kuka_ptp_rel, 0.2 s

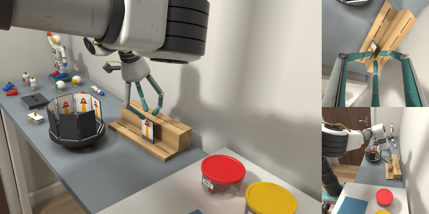R joints 78 24 -103 98 57 -71 83, 641 -20 122, 32 0 -95, 95 -1 32, 26, tips 0 -19 199, 16 10 200, -16 10 199. Torso joints 475. Base. Camera 28 -644 583, 65 61 -45, 69 -72 4

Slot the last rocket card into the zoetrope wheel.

PTP_REL {A1 -0.30, A2 0.00, A3 -0.09, A4 -0.19, A5 -0.29, A6 0.23, A7 0.00}
GRIP(26.4)
